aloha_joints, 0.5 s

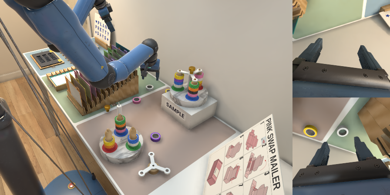R joints -19 23 73 10 -76 -26, 604 10 965, 26 28 -92, -71 71 1, 66. L joints 15 20 115 0 -108 -40, 574 350 1166, 44 11 -89, 36 89 29, 94. Torso joints 832. Base. Camera -50 -795 1573, 50 64 -58, 79 -61 1
[0.267, 0.351, 2.001, 0.006, -1.882, -0.700, 1.00, -0.338, 0.396, 1.280, 0.179, -1.328, -0.458, 0.70, 0.832, 0.000, 0.000, 0.000]

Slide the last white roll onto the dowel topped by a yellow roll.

[0.267, 0.350, 2.003, 0.006, -1.883, -0.700, 1.00, -0.374, 0.533, 0.859, 0.209, -1.024, -0.529, 0.70, 0.832, 0.000, 0.000, 0.000]
